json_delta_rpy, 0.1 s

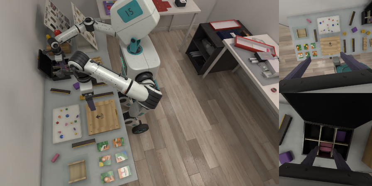R 588 -296 50, 0 0 -100, -2 -100 0, 62. L 379 275 425, 0 0 -100, 0 -100 0, 128. Base. Camera 320 694 1121, -23 -47 -85, -95 29 10

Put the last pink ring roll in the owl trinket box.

{"right": {"grip": 0.54}}
